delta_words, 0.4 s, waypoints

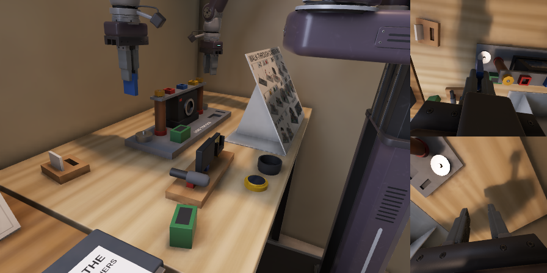R 29 181 1110, 1 100 1, -61 0 79, 36. L -185 127 659, 0 100 0, 53 0 85, 11. Base. Camera 331, 2 40 92, 100 -5 0

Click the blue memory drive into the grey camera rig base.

R right 0 L right 96 up 45 away 107 ccw 2 tipright 1 close 11 B500500500
